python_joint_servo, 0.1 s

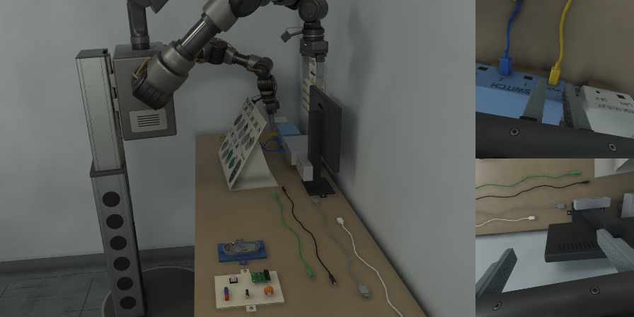R joints 139 19 -135 79 -77 49 136, 566 -282 455, 0 0 -100, 0 100 0, 110. L joints 91 38 -114 67 -62 7 114, 633 401 93, 12 -1 -99, 14 99 0, 23. Torso joints 728. Base. Camera 37 -1633 755, 19 91 -37, 98 -22 -4
right.servo_j([2.428, 0.339, -2.356, 1.379, -1.351, 0.855, 2.378])
right.gripper.move(0.110)
left.servo_j([1.585, 0.662, -1.989, 1.175, -1.084, 0.115, 1.991])
left.gripper.move(0.023)
torso.move(0.728)
base.move(0.000, 0.000, 0.000)

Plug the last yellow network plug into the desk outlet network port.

right.servo_j([2.432, 0.341, -2.352, 1.386, -1.352, 0.853, 2.384])
left.servo_j([1.586, 0.666, -1.989, 1.182, -1.084, 0.112, 1.992])
base.move(-0.002, 0.000, 0.006)
